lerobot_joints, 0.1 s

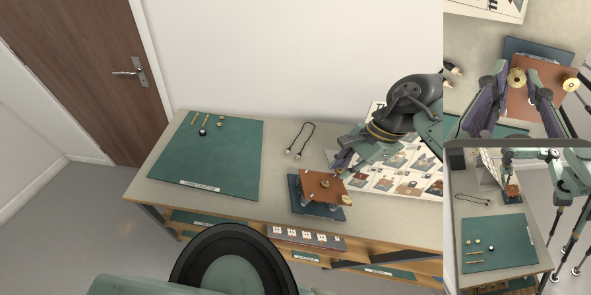R joints 102 105 -74 109 -70 100 -92, 540 -313 117, 0 1 -100, -98 -21 0, 24. Torso joints 587. Base. Camera 234 12 495, 67 10 -74, 15 -99 0
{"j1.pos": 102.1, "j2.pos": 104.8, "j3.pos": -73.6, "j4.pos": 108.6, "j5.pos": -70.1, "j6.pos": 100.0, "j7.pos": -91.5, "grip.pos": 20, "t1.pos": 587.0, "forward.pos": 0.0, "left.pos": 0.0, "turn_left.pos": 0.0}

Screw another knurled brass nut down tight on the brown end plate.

{"j1.pos": 102.2, "j2.pos": 104.4, "j3.pos": -74.1, "j4.pos": 109.0, "j5.pos": -70.7, "j6.pos": 99.6, "j7.pos": -91.4, "grip.pos": 14, "t1.pos": 587.1, "forward.pos": -0.1, "left.pos": 0.0, "turn_left.pos": 0.0}
